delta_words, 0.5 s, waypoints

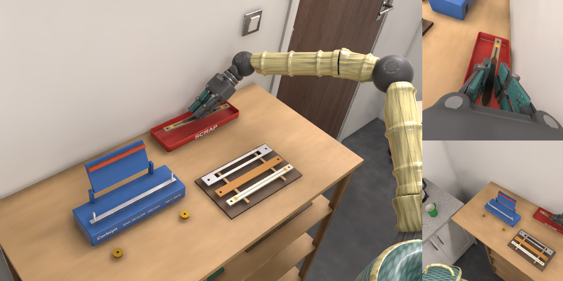R 45 985 1201, -65 61 -45, -59 -2 81, 19. Base. Camera 1054, 6 68 73, 100 -9 0

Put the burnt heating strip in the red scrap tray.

R down 28 near 3 ccw 1 close 10 B500500500
